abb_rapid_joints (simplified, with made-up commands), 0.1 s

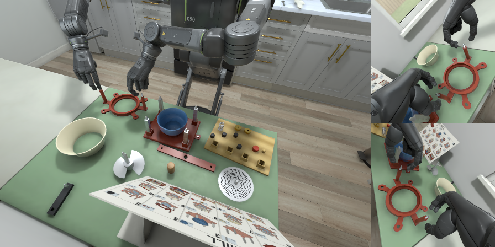R joints 108 84 -121 112 94 -38 -15, 420 -356 112, 0 0 -100, 79 61 0, 36, tips 15 21 125, 24 72 125, 6 72 125, -10 41 66, -22 39 60. L joints 87 -2 -99 101 45 -79 87, 391 -160 115, 0 0 -100, -92 38 0, 36, tips 15 -21 124, 23 -72 125, 6 -72 125, -10 -40 66, -21 -39 60. Torso joints 272. Base. Camera 866 191 562, -62 -19 -76, -32 95 3
T_ROB_R: MoveAbsJ [108.1,83.9,-121.3,111.6,94.5,-37.8,-15.1], v10, fine, tool0;
T_ROB_R: g_MoveTo 35.7;
T_ROB_R: Set_thumb [14.8,21.3,124.5];
T_ROB_R: Set_index [23.6,72.0,125.5];
T_ROB_R: Set_middle [6.3,72.1,125.1];
T_ROB_R: Set_ring [-9.8,40.6,66.2];
T_ROB_R: Set_little [-21.5,38.9,59.6];
T_ROB_L: MoveAbsJ [87.0,-1.8,-98.9,100.9,44.5,-78.7,87.4], v10, fine, tool0;
T_ROB_L: g_MoveTo 35.6;
T_ROB_L: Set_thumb [15.1,-21.4,124.3];
T_ROB_L: Set_index [23.5,-71.9,125.0];
T_ROB_L: Set_middle [6.2,-72.2,125.5];
T_ROB_L: Set_ring [-9.9,-40.2,66.2];
T_ROB_L: Set_little [-21.2,-39.1,59.9];
Set_torso [271.7];
Set_base [0.0,0.0,0.0];

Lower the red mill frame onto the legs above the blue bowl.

T_ROB_R: MoveAbsJ [108.0,83.8,-121.3,111.7,94.2,-37.7,-14.8], v10, fine, tool0;
T_ROB_R: g_MoveTo 35.9;
T_ROB_R: Set_thumb [14.9,20.8,124.6];
T_ROB_R: Set_index [23.6,71.1,125.0];
T_ROB_R: Set_middle [6.3,71.8,125.1];
T_ROB_R: Set_ring [-9.9,40.7,65.8];
T_ROB_R: Set_little [-21.5,39.5,59.9];
T_ROB_L: MoveAbsJ [87.0,-1.5,-98.9,101.2,44.5,-78.7,87.4], v20, fine, tool0;
T_ROB_L: g_MoveTo 35.8;
T_ROB_L: Set_thumb [15.2,-21.3,124.2];
T_ROB_L: Set_index [23.5,-72.1,125.5];
T_ROB_L: Set_middle [6.1,-72.5,125.2];
T_ROB_L: Set_ring [-9.5,-40.2,66.2];
T_ROB_L: Set_little [-20.9,-38.9,60.2];
Set_base [0.1,0.0,0.0];
